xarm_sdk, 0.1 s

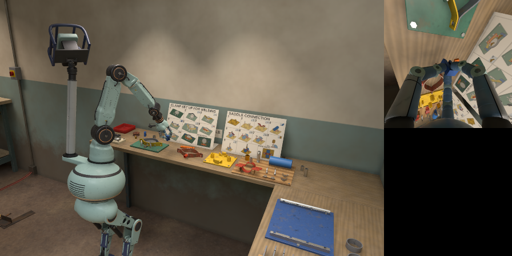R 390 -205 963, 43 -13 -89, 86 -24 45, 13, tips 0 -12 145, 14 6 146, -14 7 146. Base. Camera -1265 -1182 1685, 86 40 -32, 43 -90 3
arm.set_servo_cartesian([390.4, -204.7, 963.1, 153.0, 0.6, 74.4])
arm.set_gripper_position(76)
arm.move_thumb(0.0, -12.3, 145.1)
arm.move_index(14.1, 6.5, 146.0)
arm.move_middle(-13.8, 6.9, 145.9)
base.move(0.0, 0.0, 0.0)

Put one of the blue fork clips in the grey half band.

arm.set_servo_cartesian([402.8, -157.2, 951.0, 153.7, -0.4, 84.9])
arm.set_gripper_position(0)
arm.move_thumb(0.0, -10.4, 144.7)
arm.move_index(7.6, 4.6, 143.4)
arm.move_middle(-6.9, 5.5, 142.9)
base.move(0.1, -0.1, 0.0)
